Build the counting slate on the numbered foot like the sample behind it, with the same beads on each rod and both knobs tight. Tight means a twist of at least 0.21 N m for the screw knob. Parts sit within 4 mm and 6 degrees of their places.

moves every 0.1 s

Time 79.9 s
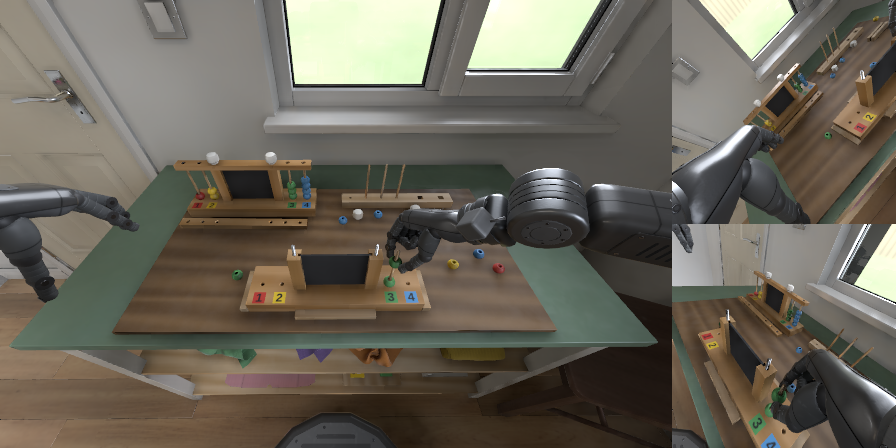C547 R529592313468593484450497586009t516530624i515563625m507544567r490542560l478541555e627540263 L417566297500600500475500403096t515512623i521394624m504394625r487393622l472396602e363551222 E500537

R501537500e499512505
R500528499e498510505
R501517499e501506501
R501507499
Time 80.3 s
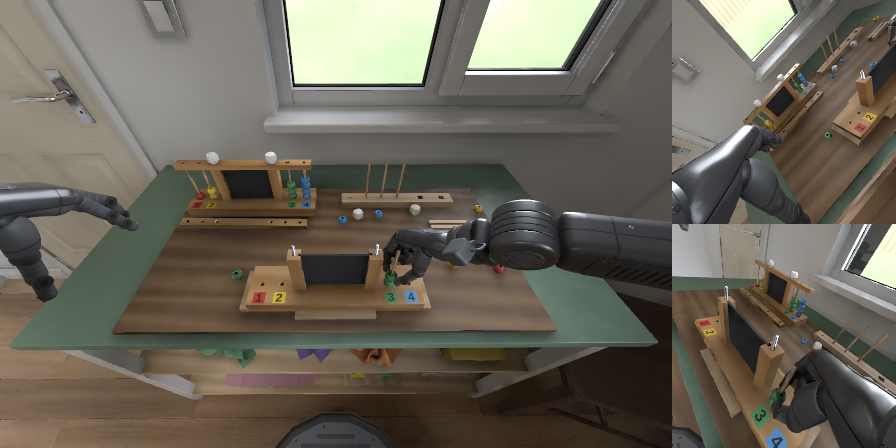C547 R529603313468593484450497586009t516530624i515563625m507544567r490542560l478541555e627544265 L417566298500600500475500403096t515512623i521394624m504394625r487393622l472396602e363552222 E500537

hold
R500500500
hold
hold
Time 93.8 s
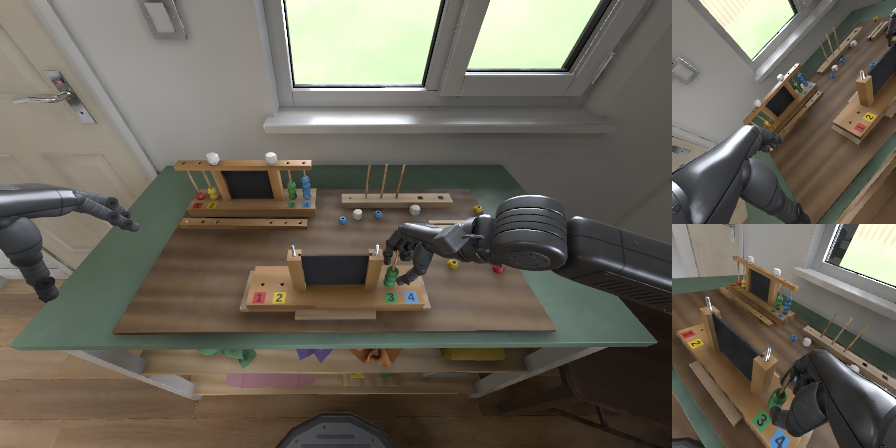C546 R529598313466593486464501593018t515524624i515570625m506544573r490541565l479539559e627563265 L417567298500600500475500403096t515512623i521394624m504394625r487393622l472396602e363552222 E500537

R514484506
R519476514501500499500
R521471524503500496500
R516469536504501495500
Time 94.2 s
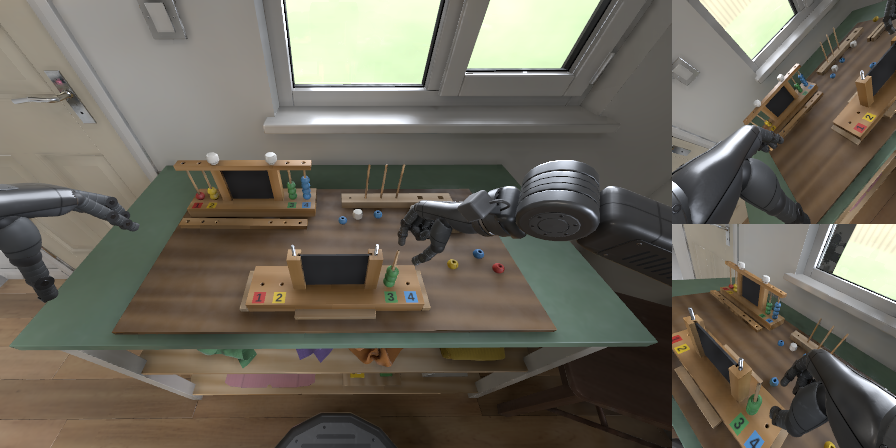C546 R537589320469594489464500593018t515524624i515570625m506544574r490540566l479539559e628559263 L417566298500600500475500403096t515512623i521394624m504394625r487393622l472396602e363552222 E500537

R509471545505501494500
R503474551505500493500
R500476554505500493500e475488534
R497479554505501493500e474487533
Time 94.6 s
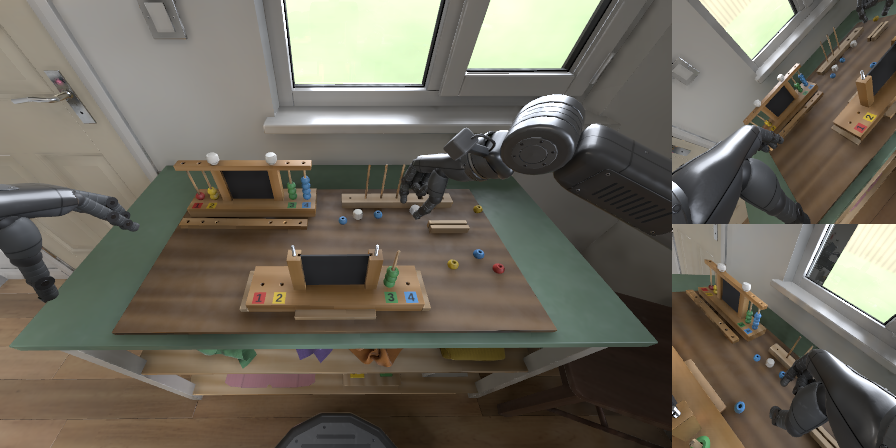C546 R538579340477597494464497593018t515524624i515570625m506544574r490540566l479539559e621555274 L417567298500600500475500403096t515512623i521394624m504394625r487393622l472396602e363552222 E500537

R496481554506501493500e471487532
R495484555506501493500e469489531
R494486556506501493500
R494491556506501493500
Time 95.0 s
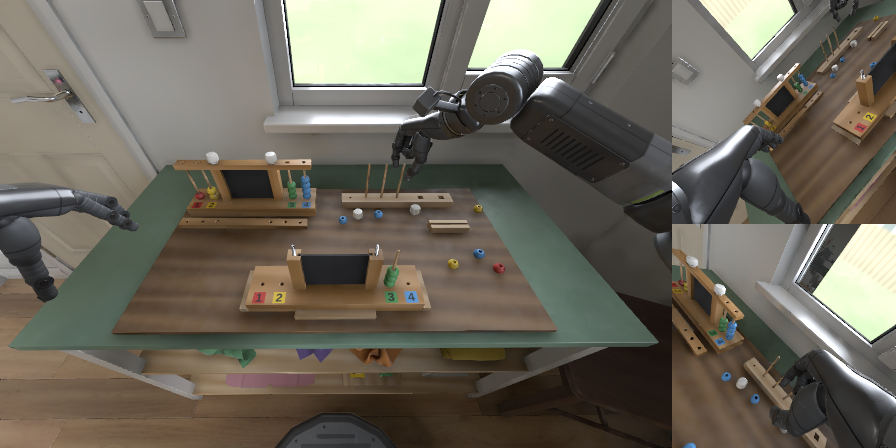C547 R536573363487599501465494593018t515524624i515570625m506544574r490540566l479539559e609550286 L417566297500600500475500403096t515512623i521394624m504394625r487393622l472396602e363551222 E500537

R493493556507501493500
R493502551506501494500
R493510544506501494500
R496519528e480504510
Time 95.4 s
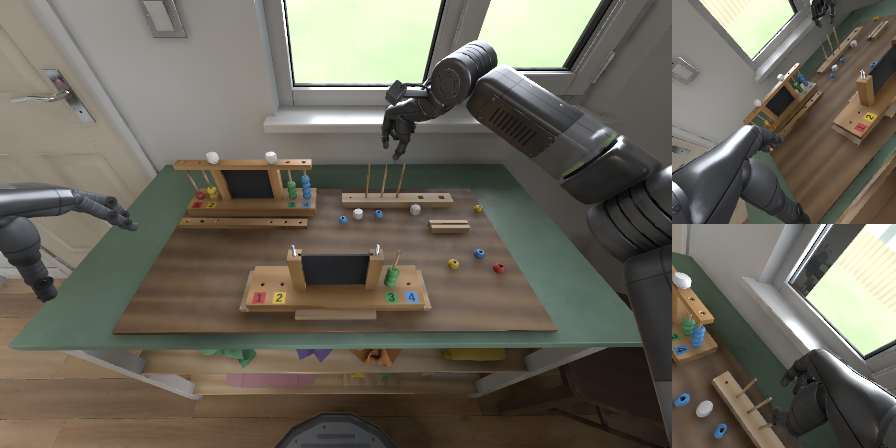C547 R534573380494600507465491593018t515524624i515570625m506544574r490540566l479539559e594549296 L417566297500600500475500403096t515512623i521394624m504394625r487393622l472396602e363551221 E500537

R499522513503500498500
R502515503
hold
R501500499
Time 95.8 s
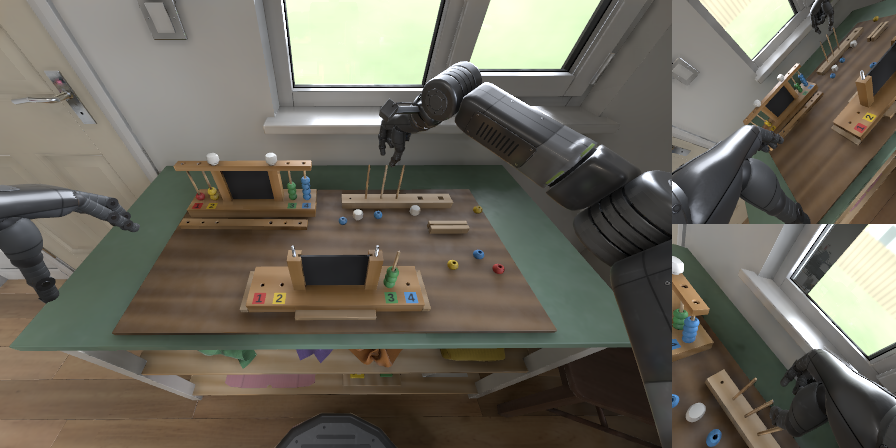C546 R533580384496599509465490593018t515524624i515570625m506544574r490540566l479539559e592551297 L418567297500600500475500403096t515512623i521394624m504394625r487393622l472396602e363552221 E500537

hold
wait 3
R501498498
hold
hold
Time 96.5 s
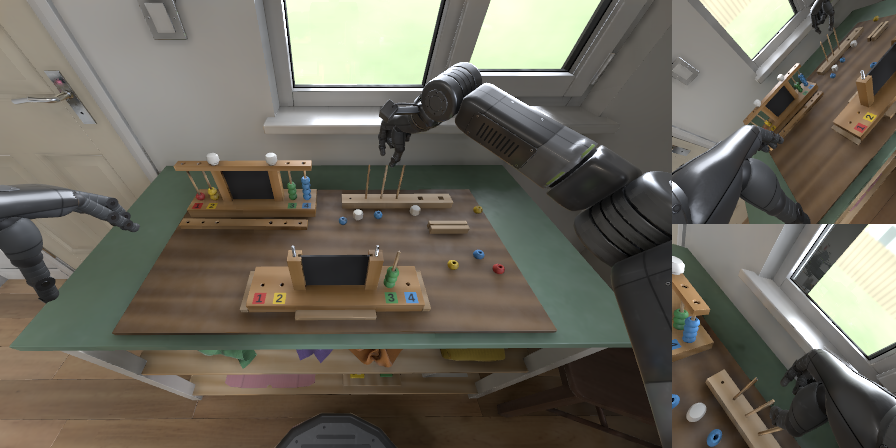C546 R533580384496599510465490593018t515524624i515570625m506544574r490540566l479539559e592551297 L417567298500600500475500403096t515512623i521394624m504394625r487393622l472396602e363552221 E500537

hold
R502507498t501502500i500498500
R503515498t501504500i500496500
R503518498t500504500
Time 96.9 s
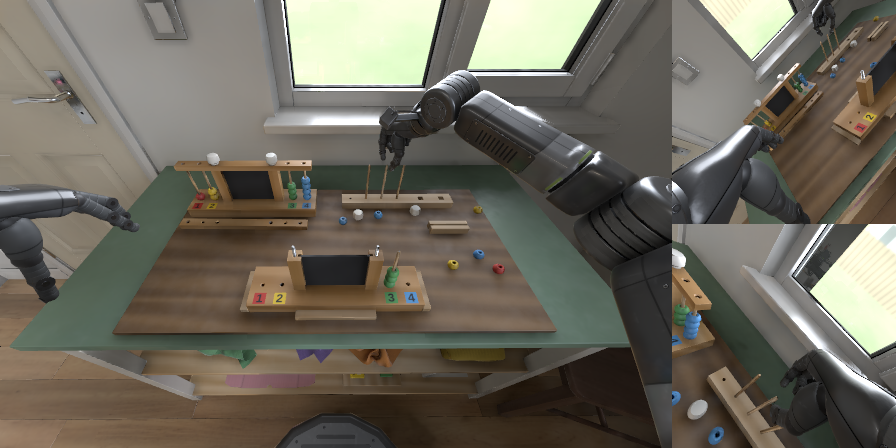C546 R534584384496599510465490593015t515526624i515568625m506544574r490540566l479539559e593553297 L417567298500600500475500403096t515512623i521394624m504394625r487393622l472396602e363552222 E500537

R502514498t500504500i500496500
R501508499
R500505499t500506499i500493499m500500497r500500497l500501498
R500501499t500499500i500499500m500500501r499500500l500500501
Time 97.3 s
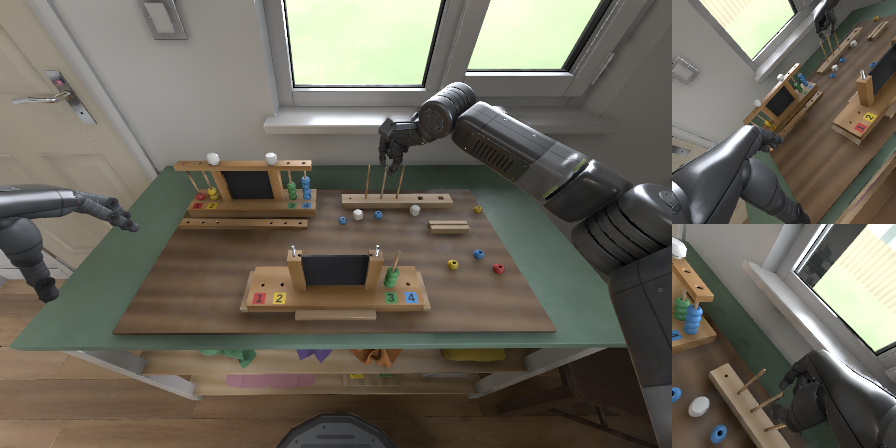C546 R534587384496599510465490593009t515530624i516564625m506544573r490540565l479539559e594555296 L417567298500600500475500403096t515512623i521394624m504394625r487393622l472396602e363552221 E500537

Rt500503499i500496499m500500499l500501500
Rt500498501i500502501m500500502r500500502l500500501
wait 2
Rt500504500i500495500
Rt500506500i500493500
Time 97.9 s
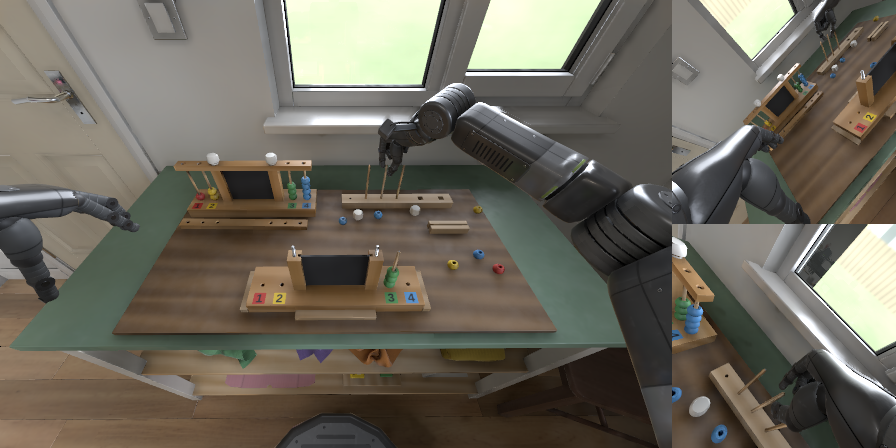C546 R534588384496599510465490593010t515529625i516564626m506544574r490540566l478539559e594555296 L417567298500600500475500403096t515512623i521394624m504394625r487393622l472396602e363552221 E500537

Rt500506500i500493500
Rt500505500i501493500
Rt500505500i501493500
Rt500505500i501494499
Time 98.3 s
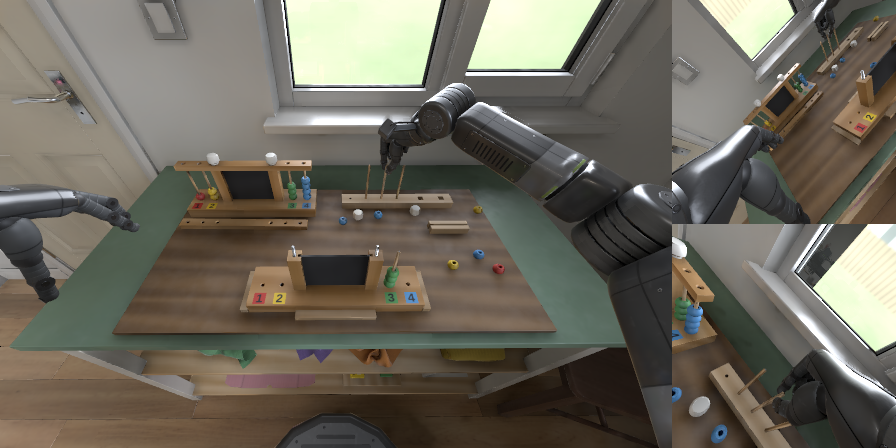C546 R534588384496599510465490593000t515536625i516555627m506544574r490540566l478539559e594555296 L417567298500600500475500403096t515512623i521394624m504394625r487393622l472396602e363552221 E500537

R501496499t500501500
R501490499t500506498i501493498m500500498r500500499l501500499
R501481498t501510496i501494498m500500497r500500497l501500497
R501472496500499500500m500500497
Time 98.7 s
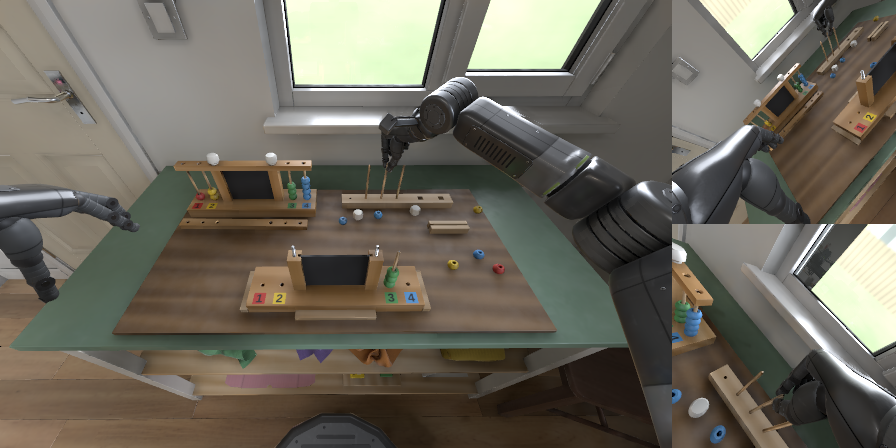C547 R534584383496599510465490593000t515535625i517552626m506544573r490540565l479539558e594554296 L417567298500600500475500403096t515512623i521394624m504394625r487393622l472396602e363552221 E500537

R502468487500496500500t502509497m500500497r500500497
R503468472500493500500m500500497r500500497l500500498e518486490
R504472457500491500500e528488484
R505477448500489500500m500500497r500500497l500501498
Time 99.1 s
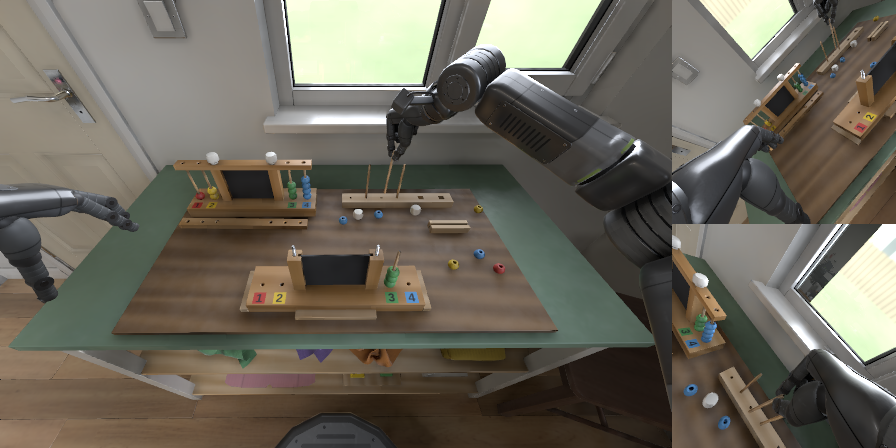C547 R535572374495599510458489590000t515535625i517551625m507544569r490540561l479539555e600548293 L418566297500600500475500403096t515512623i521394624m504394625r487393622l472396602e364552221 E500537

R505482443500489500500
R505486441500489500500i501496498m500500497r500501498l500501498
R504490441499489500500
R505494441499488500500e527499474
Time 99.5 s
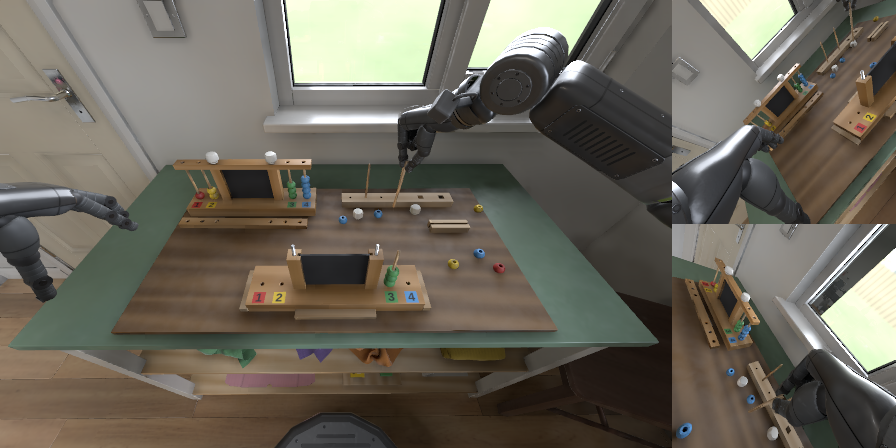C547 R536566352494599510445489583000t515535625i517551625m507544566r490541559l479540553e612548284 L417566297500600500475500403096t515512623i521394624m504394625r487393622l472396602e363551222 E500537

R505497441499488500500m500501498r499501499l500501499
R505499440499488501500
R504504442499489501500
R504508444499489500500
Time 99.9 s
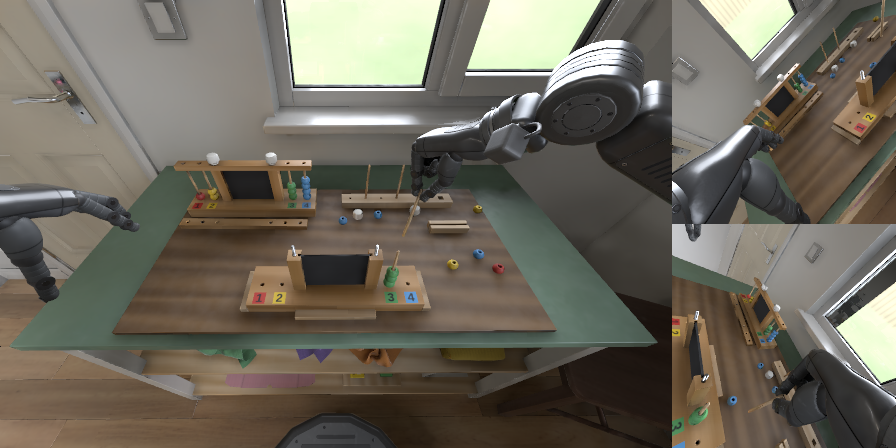C546 R537566332493599509434489574000t515535625i517551625m507545564r490542558l478541552e622549273 L417567298500600500475500403096t515512623i521394624m504394625r487393622l472396602e363552222 E500537

R503514450499490500500
R503521461499491500500t503510497i500497499r500501499
R502524475499493500500
R501523488
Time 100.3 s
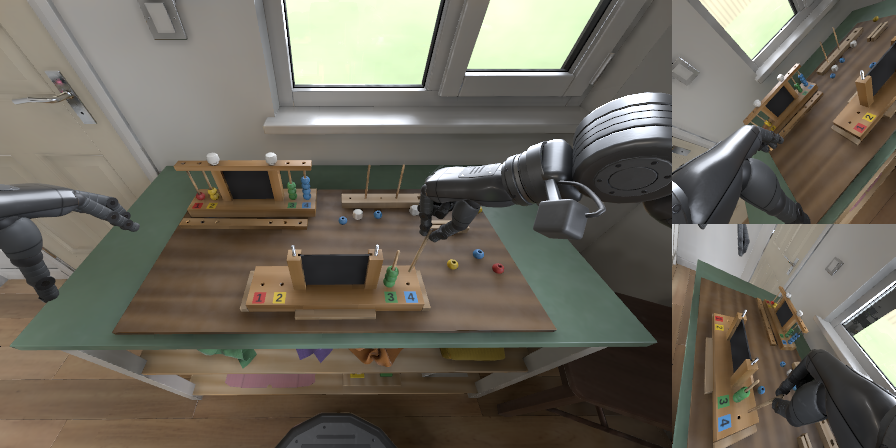C546 R538574314492599507424489564000t516535625i517551625m507545564r490542557l478541552e628553263 L417567298500600500475500403096t515512623i521394624m504394625r487393622l472396602e363552222 E500537

R500517496
hold
R500502500
hold
hold
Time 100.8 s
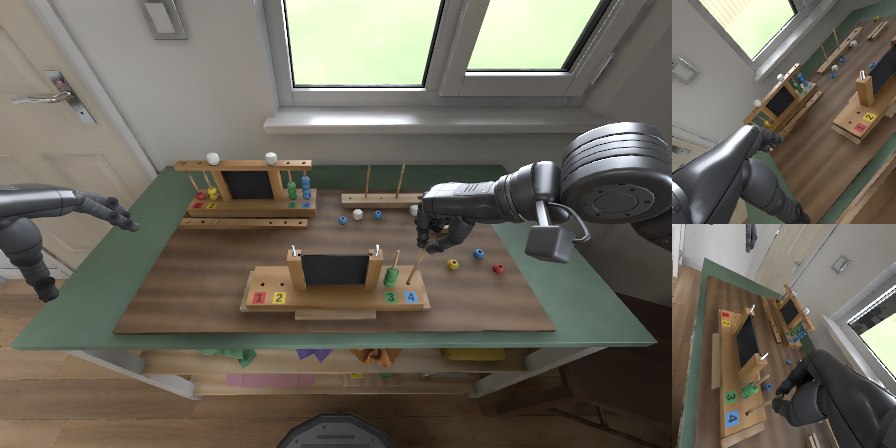C546 R538578312492599507423490564000t516535625i517551626m507545564r490542557l478541552e629554262 L417567298500600500475500403096t515512623i521394624m504394625r487393622l472396602e363552222 E500537

hold
hold
Re501496499
R500499500
hold
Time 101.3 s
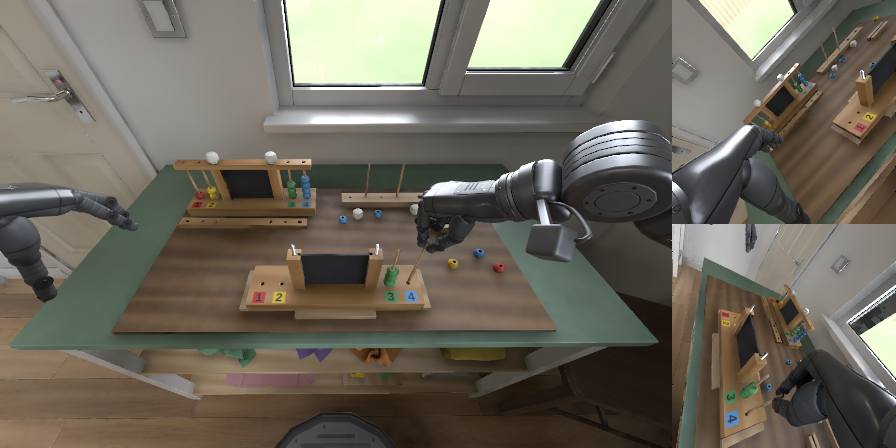C547 R538578312492599507424490564000t516535625i517552626m507545564r490542557l478541552e629553262 L417566297500600500475500403096t515512623i521394624m504394625r487393622l472396602e363551222 E500537

R500499500
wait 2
R501502500
R502504500
R502505500
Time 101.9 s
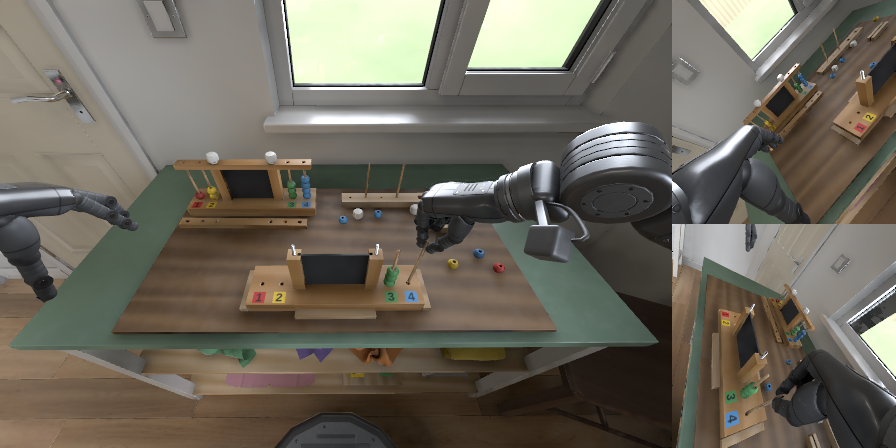C547 R538578313492599507424490564000t516535625i517552626m507545564r490542557l478541552e629553261 L417566297500600500475500403096t515512623i521394624m504394625r487393622l472396602e363552222 E500537

R501504500
R500504500
R500505500
R499506500499500499500
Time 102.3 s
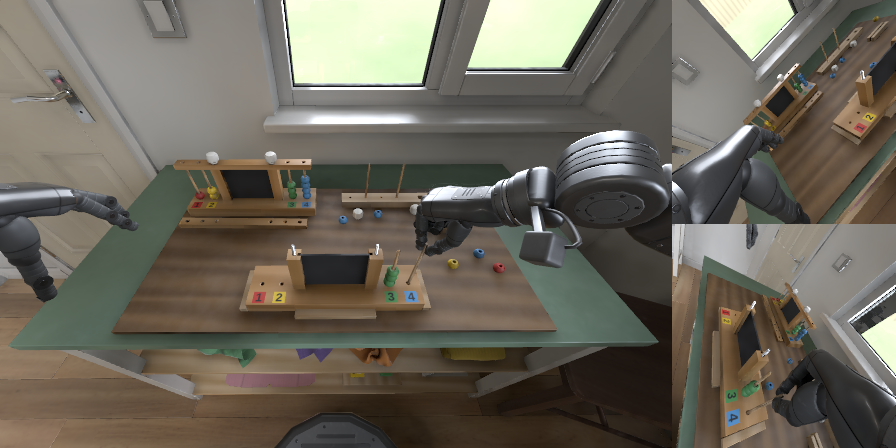C547 R538581313492599507423490564000t516536625i517552626m507545564r490542557l478541552e630554261 L417566297500600500475500403096t515512623i521394624m504394625r487393622l472396602e363552222 E500537

R498507501499500498500
R498509501499500498500
R499509501
R500506500
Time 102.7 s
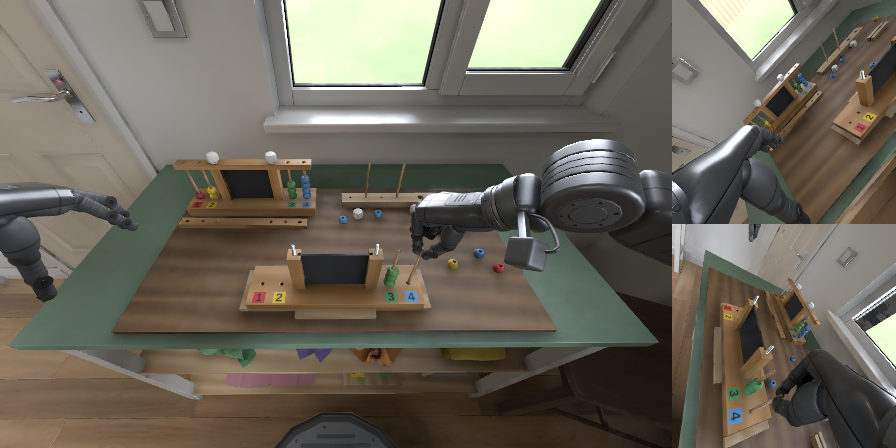C547 R538584313494600505423492564000t516536625i517552626m507545564r490542557l478541552e629555263 L417566297500600500475500403096t515512623i521394624m504394625r487393622l472396602e363551222 E500537

hold
hold
hold
Rt501505499i500498500
Rt500499500i500501500
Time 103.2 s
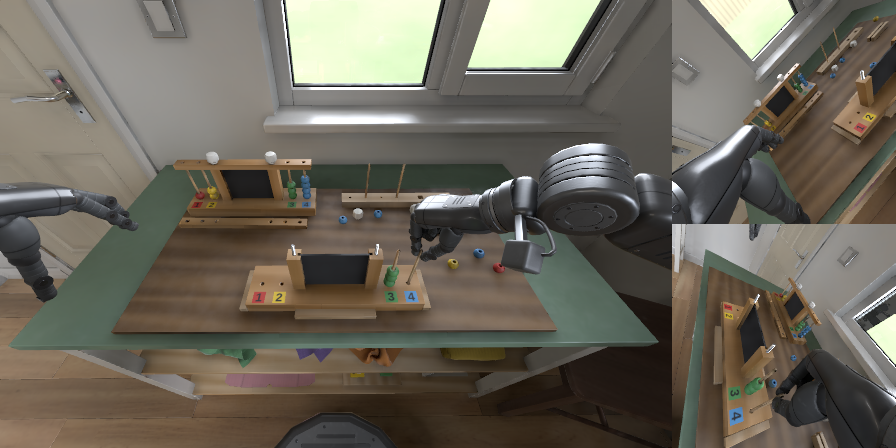C547 R538585313494600505423492564000t516536625i517552626m507545564r490542557l478541552e629555263 L417566297500600500475500403096t515512623i521394624m504394625r487393622l472396602e363552222 E500537

hold
Rt500498500i500501500
Rt500498500i500501500
R500498500t500497500i499502500
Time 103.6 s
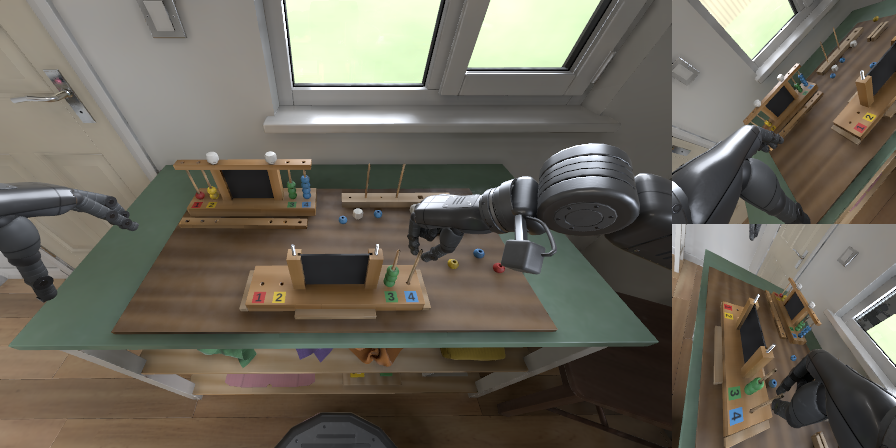C547 R538585313494600505423492564001t516534625i517554626m507545564r490542557l478541552e629555263 L417566297500600500475500403096t515512623i521394624m504394625r487393622l472396602e363552222 E500537

Rt500492500i499510500m500499504r500498502l500499502
Rt500488500i499515500m500497504r500498504
Ri499514500m500498505r500498504l501498504
R501500499t499495500m500498504r500500506
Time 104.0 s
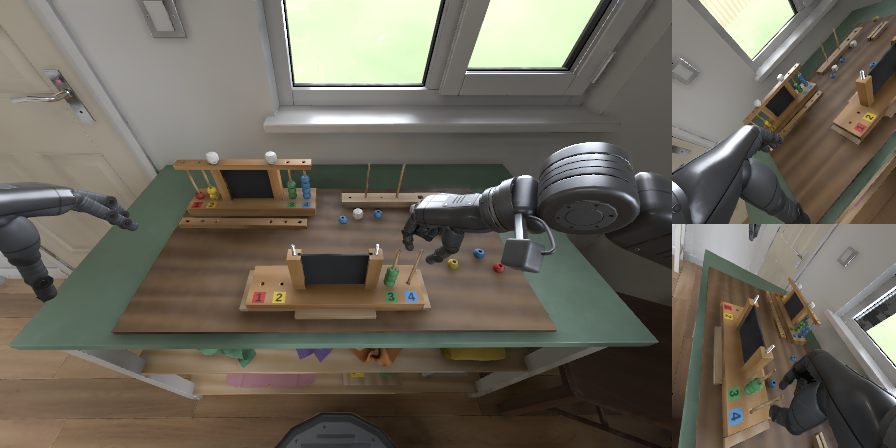C547 R538585313494600505423492564017t516523625i516567626m507542568r490540561l478540554e629555263 L417566297500600500475500403096t515512623i521394624m504394625r487393622l472396602e363552222 E500537

Rt499500500m500500502l501499503
Rm500500502l500499502
Rm500500502r500500502l500500502
Rm500500502l500500502
Rm500501502
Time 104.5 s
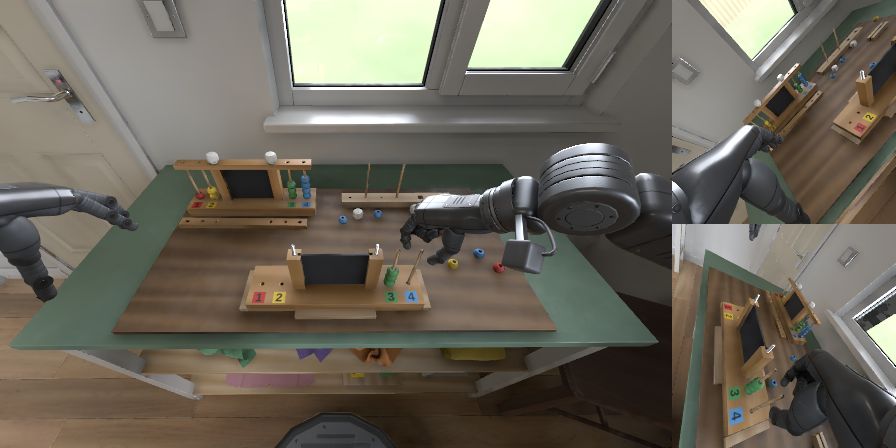C547 R538585313494600505423492564018t515523625i515570626m507542573r490540566l479539559e629555263 L417566297500600500475500403096t515512623i521394624m504394625r487393622l472396602e363552222 E500537

hold
hold
R500498500m500501501
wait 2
R501494499
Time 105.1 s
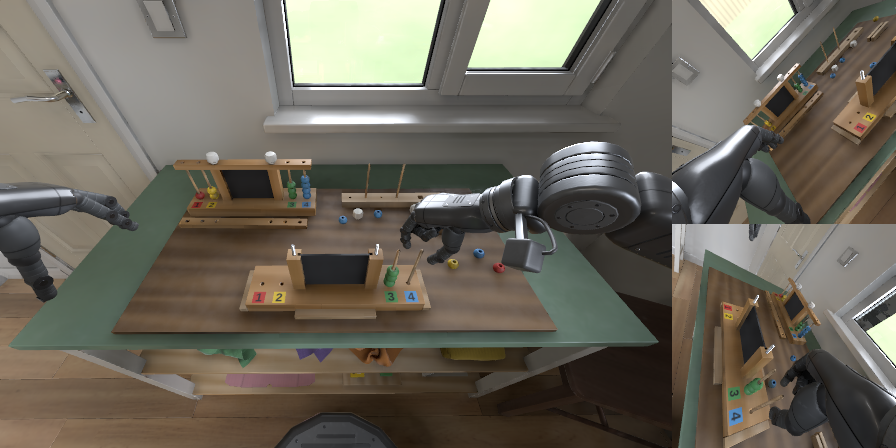C547 R538585313494600505423492564019t515523625i515570626m507543574r490540566l479539559e629555263 L417566297500600500475500403096t515512623i521394624m504394625r487393622l472396602e363552222 E500537

R501485499
R497481505498500501500
R491485516495500503500
R486500526491500505500
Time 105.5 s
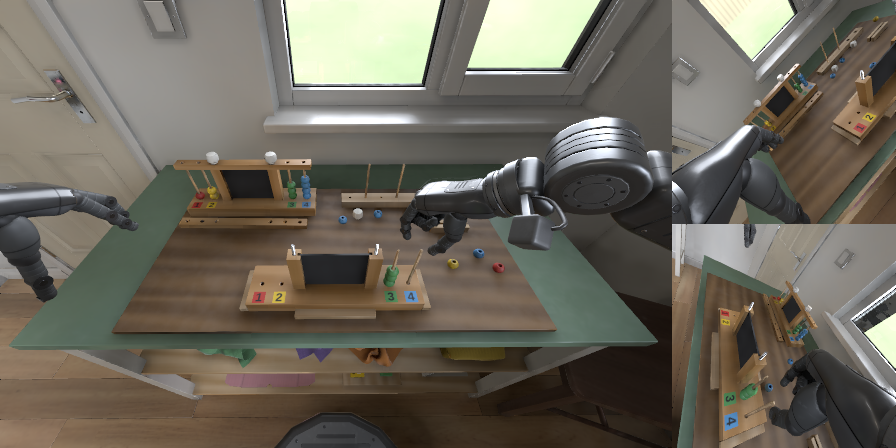C547 R536579316493600502423493564019t515523625i515570626m507543574r490540566l479539559e626554267 L417566297500600500475500403096t515512623i521394624m504394625r487393622l472396602e363552222 E500537

R483518533489499506500
R482533535487499507500
R483541533487499507500
R487544526488500507500e481521518
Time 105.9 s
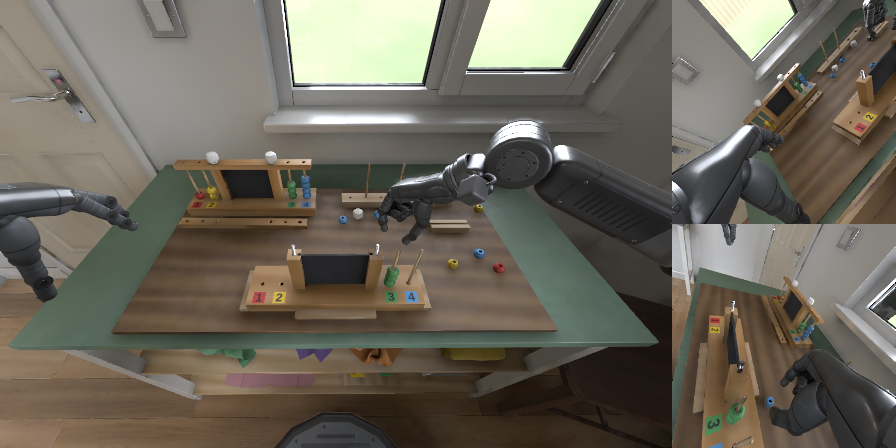C547 R529590328484598485423497564019t515523625i515570626m507543574r490540566l479539559e618560277 L417566297500600500475500403096t515512623i521394624m504394625r487393622l472396602e363551222 E500537

R491544519489500506500e485520512
R495539512491500505500
R498531505495500503500
R500519501498500502500
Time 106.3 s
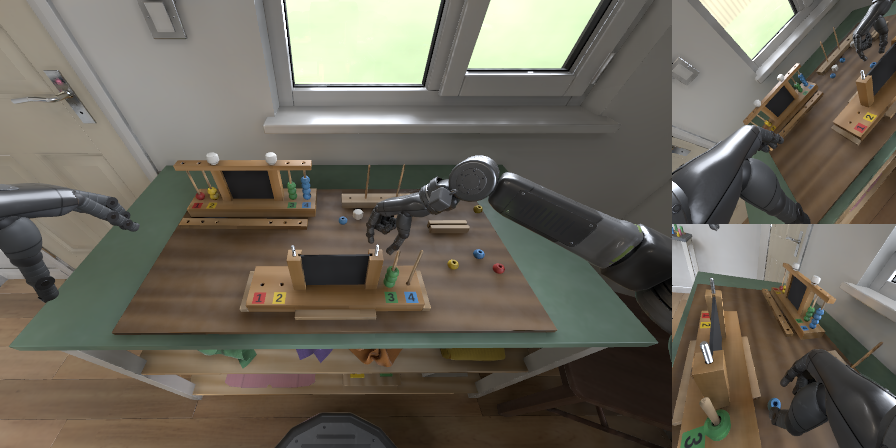C547 R526606333478593472423500564019t515523625i515570626m507543574r490540566l479539559e614568280 L417567298500600500475500403096t515512623i521394624m504394625r487393622l472396602e363552222 E500537

R501509499
hold
hold
hold
hold
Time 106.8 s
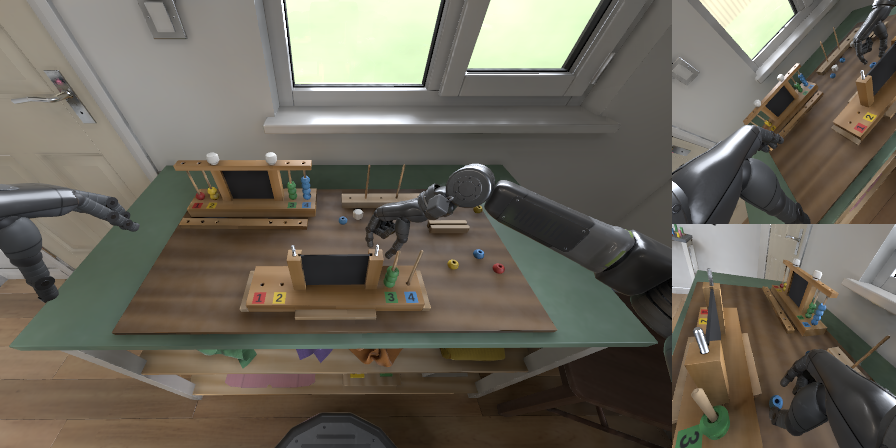C547 R526608333477593472423500564019t515523625i515570626m507543574r490540566l479539559e614569280 L417567298500600500475500403096t515512623i521394624m504394625r487393622l472396602e363552222 E500537

R501506499
R501514499
R501517499
R500514499
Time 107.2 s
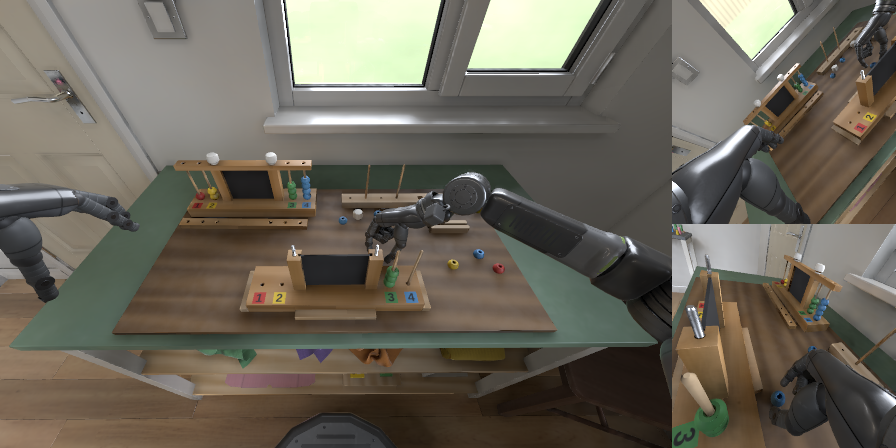C547 R526613333477593472423500564019t515523625i515570626m507543574r490540566l479539559e613571280 L417567298500600500475500403096t515512623i521394624m504394625r487393622l472396602e363552222 E500537

R500509500
R500505499
hold
hold
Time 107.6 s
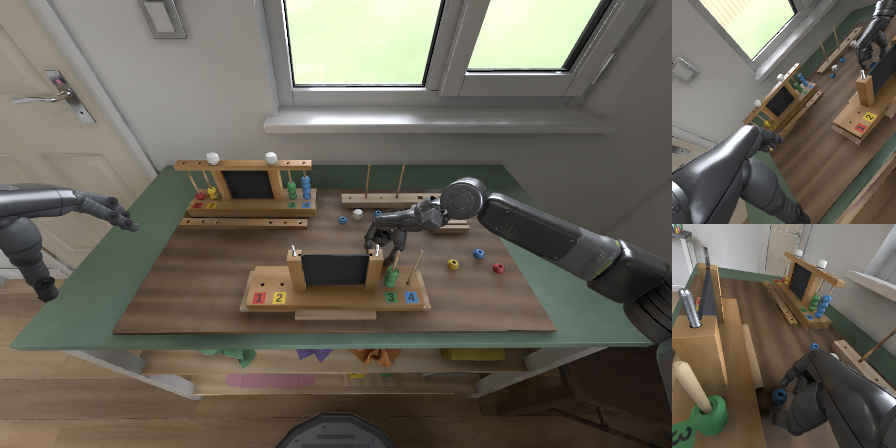C547 R526615333477593472423500564019t515523625i515570626m507543574r490540566l479539559e613573279 L417567298500600500475500403096t515512623i521394624m504394625r487393622l472396602e363552222 E500537

hold
hold
Rt500504500i500495500
Rt500507500i500493500
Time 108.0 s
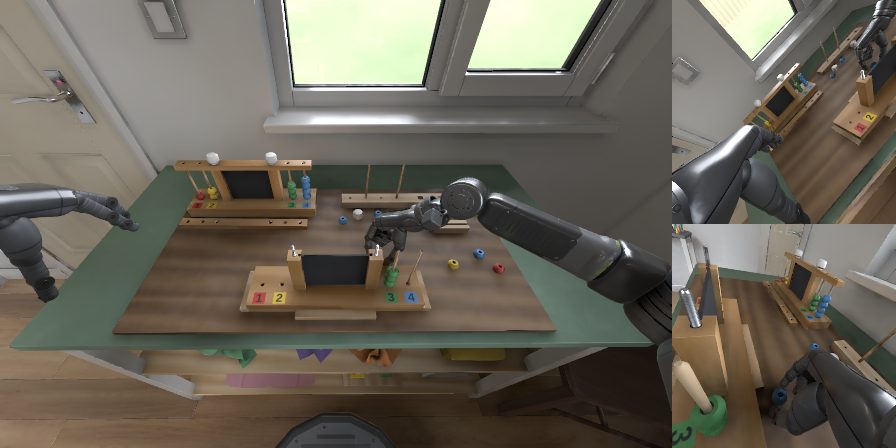C547 R526615333477593472423500564016t515525625i515568626m507543574r490540566l479539559e613573279 L417567298500600500475500403096t515512623i521394624m504394625r487393622l472396602e363552222 E500537

Ri500493500
Rt500506499i500492499
Rt500505499i501492499
Ri501494499
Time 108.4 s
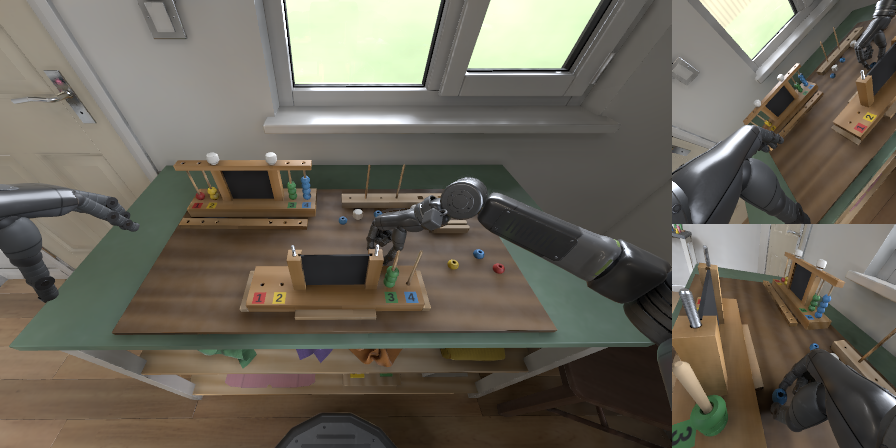C547 R526615333477593472423500564009t515529625i515562626m507543574r490540566l479539559e613573279 L417567298500600500475500403096t515512623i521394624m504394625r487393622l472396602e363552222 E500537

Rt501508498i501492497m500500497r500500497l500501498
Rl501500497
R501498500t501510497i501491497m500500497r500500497l501501497
R501492499t501509498m500500497r500500497l501501498
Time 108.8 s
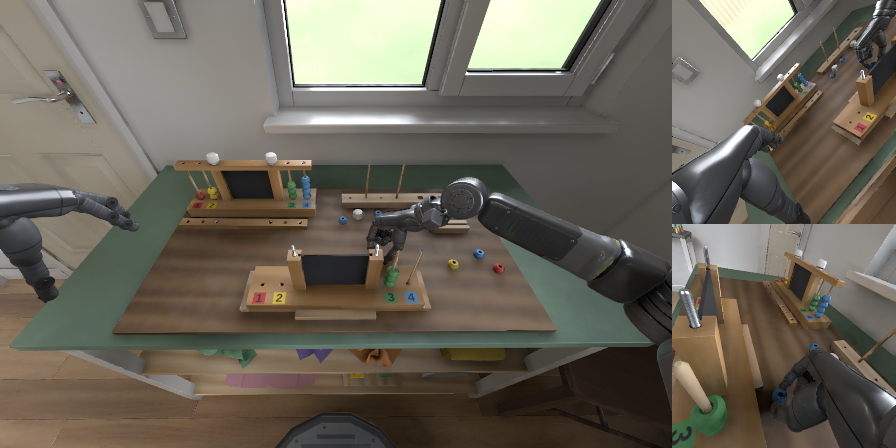C547 R526615333477593472423500564008t515530624i515562625m507544571r490540563l479540556e613573279 L417567298500600500475500403096t515512623i521394624m504394625r487393622l472396602e363552222 E500537

R501483499m500500497r500500497l500500498
R503472495m500500497l500500498
R506464491m500500497r500500497l500500498e508482497
R509456486
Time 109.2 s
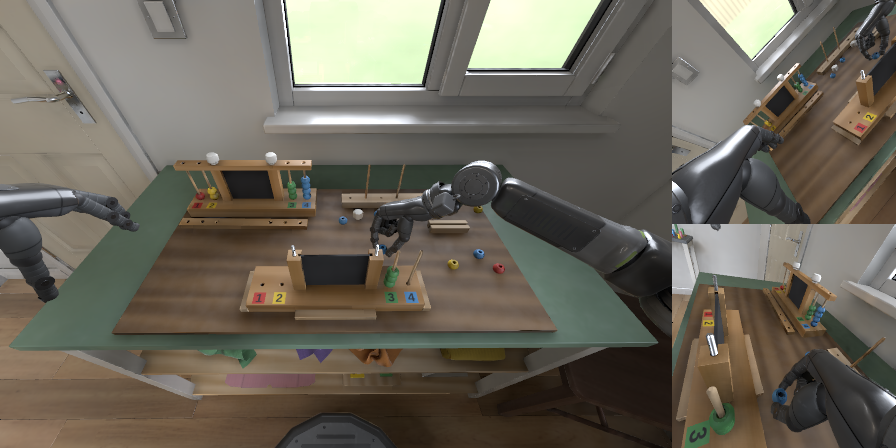C547 R527604331477593472423500564009t515529625i515562626m507544567r490540560l479540554e615569279 L417567298500600500475500403096t515512623i521394624m504394625r487393622l472396602e363552222 E500537

R511453482m500500497r500501498l500501498
R513451479
R514452477500500500500
R515453475m499501499r500501499
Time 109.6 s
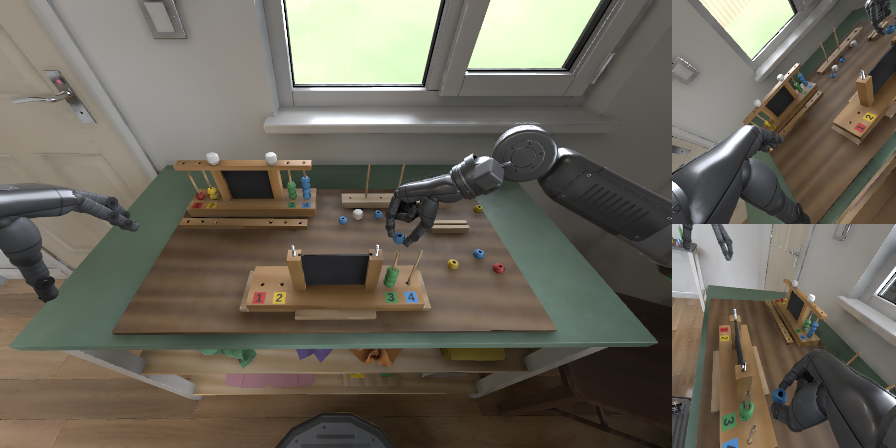C547 R532585323477593473423500564009t515529625i515562626m507544565r490541558l478541552e620561275 L417567298500600500475500403096t515512623i521394624m504394625r487393622l472396602e363552222 E500537

R516457474
R516468474e514485482
R515482476
R510500484
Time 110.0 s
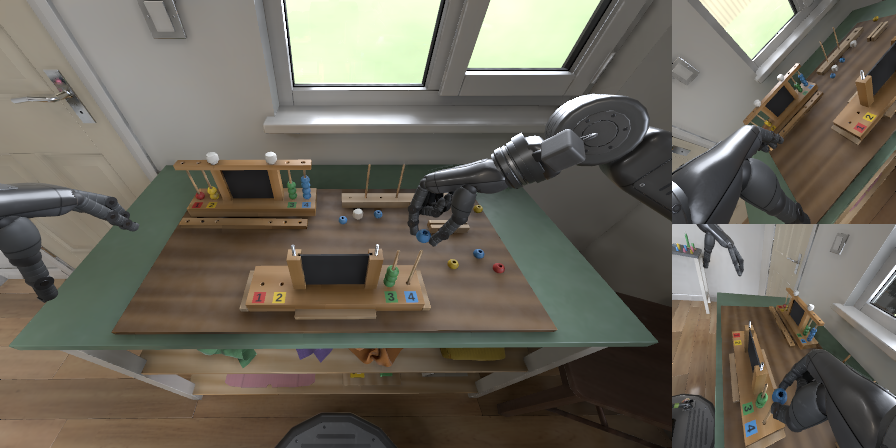C547 R538574314477594473423500564009t515529625i515562626m506545564r490542558l478541552e626555268 L417566297500600500475500403096t515512623i521394624m504394625r487393622l472396602e363552222 E500537

R505511493
R501511499
hold
R500500500
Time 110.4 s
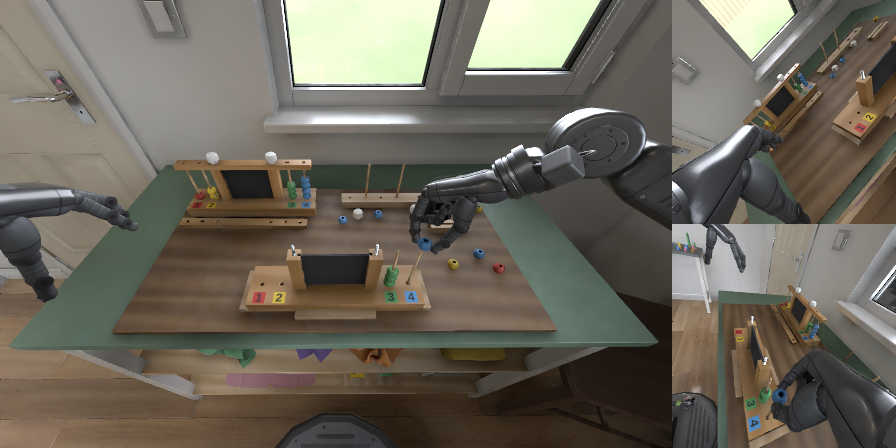C547 R538578313477593472423500564009t515529625i515562626m506545564r490542558l478541552e627556265 L417566297500600500475500403096t515512623i521394624m504394625r487393622l472396602e363552222 E500537

hold
hold
R500502500
R500505500501500500500
R500508500
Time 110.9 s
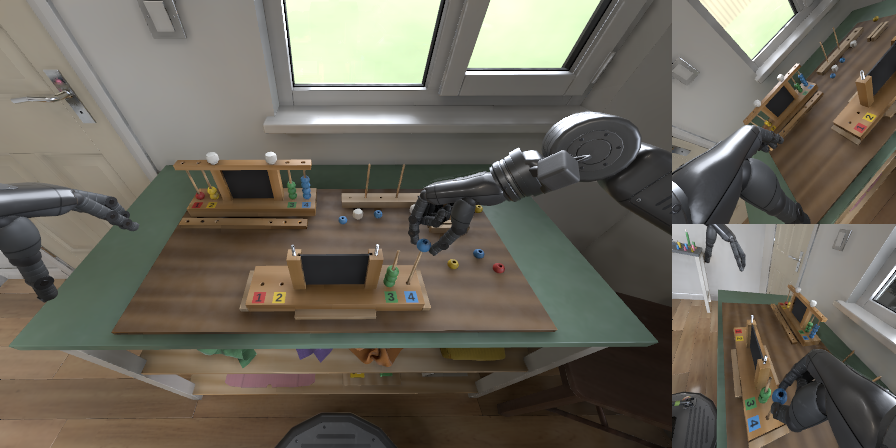C547 R538579313477594473423500564009t515529625i515562626m506545564r490542558l478541552e627557265 L417566297500600500475500403096t515512623i521394624m504394625r487393622l472396602e363552222 E500537

R501509499
R501513499
R500518500
R500525500
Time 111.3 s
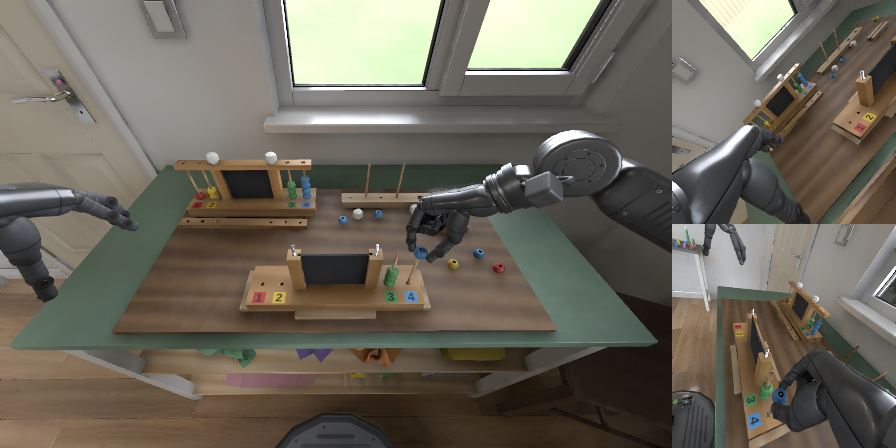C547 R538585313477594473423500564009t515529625i515562626m506545564r490542558l478541552e628559264 L417566297500600500475500403096t515512623i521394624m504394625r487393622l472396602e363552222 E500537

R500529499
R501532499
R501533499
R501533500e502507495
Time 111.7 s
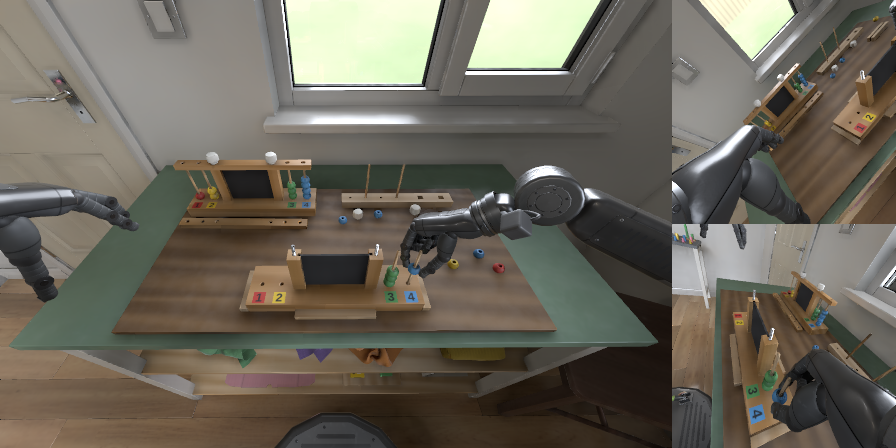C547 R538598313477593473423500564009t515529625i515562626m506545564r490542558l478541552e628563262 L417566297500600500475500403096t515512623i521394624m504394625r487393622l472396602e363552222 E500537

R500532499
R500524500
R500517499
R501507500
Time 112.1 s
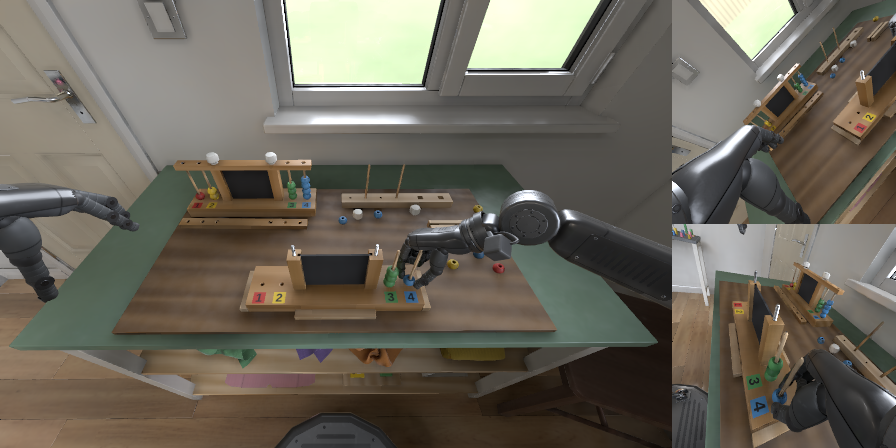C547 R538607313477594473423500564009t515529625i515562626m506545564r490542558l478541552e628566262 L417566298500600500475500403096t515512623i521394624m504394625r487393622l472396602e363552222 E500537

hold
hold
R500499499
hold
Rt500505499i501496499
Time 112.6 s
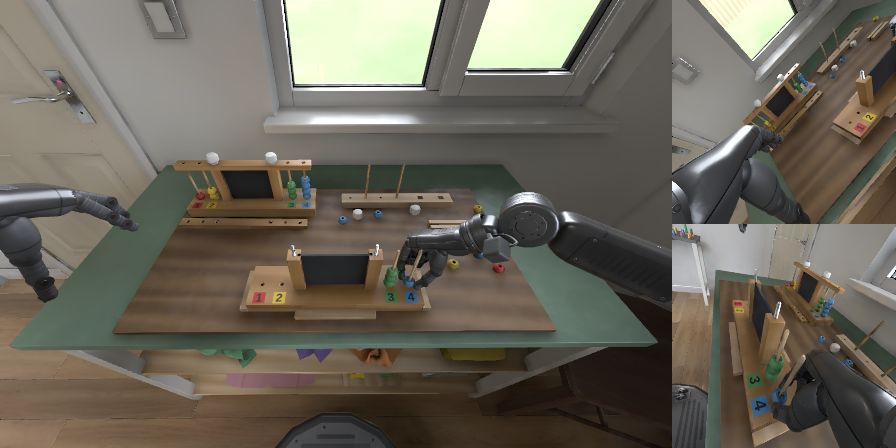C547 R538608313477594473423500564009t515529625i515562626m506545564r490542558l478541552e628566261 L417566298500600500475500403096t515512623i521394624m504394625r487393622l472396602e363552222 E500537

R500499500t499500500i500499500
Rt500499500i500501500
Rt500498500i499502500
Rt501498500i500502500
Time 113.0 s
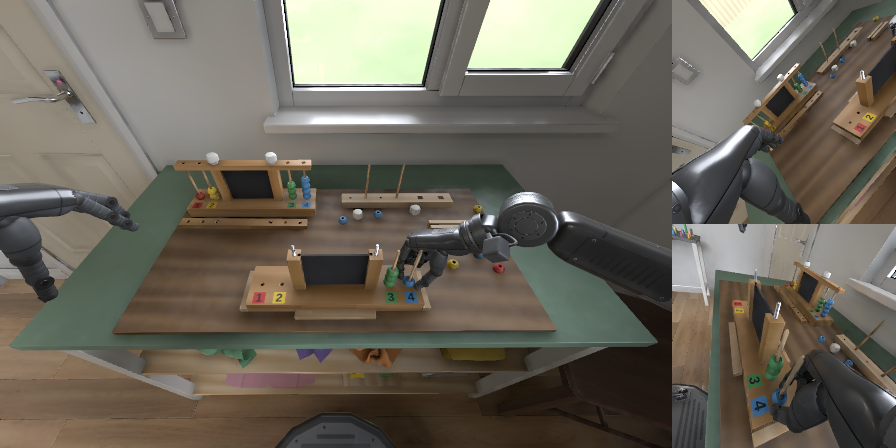C547 R538608313477594473423500564012t515527625i515564626m506545564r490542558l478541552e628566262 L417566298500600500475500403096t515512623i521394624m504394625r487393622l472396602e363552222 E500537

Rt501497500i500503500
Rt500495500i500506500m500500502r500500502l500499502
Rt500497500m500497504l500499504
Rm500498505r500499506l500499503
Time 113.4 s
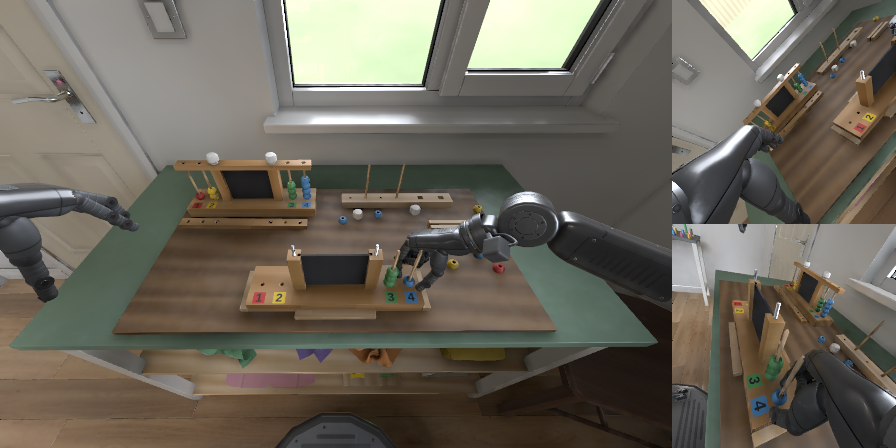C547 R538608313477594473423500564018t515523625i515570626m506543567r490542560l478540555e628566262 L417566298500600500475500403096t515512623i521394624m504394625r487393622l472396602e363552222 E500537

Rm500500503
Rm500500502r500499505l500500502
Rm500500502r500499503
Rm500500502r500500502
R501498500m500500502r500500501l501500502
